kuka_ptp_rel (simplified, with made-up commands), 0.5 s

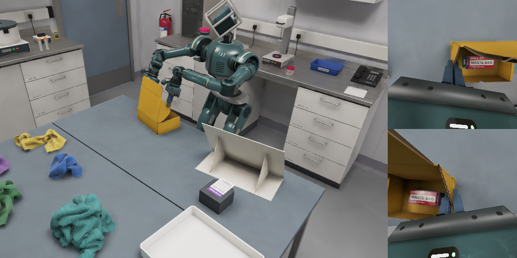R joints 64 49 -66 111 52 -77 41, 538 -193 163, 54 9 -84, 26 -96 6, 6. L joints 85 25 -83 95 68 -86 55, 535 61 191, 35 -4 -94, -24 -97 -5, 2. Torso joints 403. Base. Camera 1474 1386 1028, -56 -64 -53, -77 64 4

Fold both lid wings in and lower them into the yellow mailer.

R: PTP_REL {A1 -0.07, A2 -6.46, A3 -1.36, A4 1.07, A5 -9.40, A6 -9.63, A7 24.26}
R: GRIP(8.1)
L: PTP_REL {A1 0.11, A2 -4.30, A3 -0.05, A4 -1.93, A5 -1.96, A6 -3.40, A7 20.74}
L: GRIP(3.5)
SET_torso({t1 -2.0})
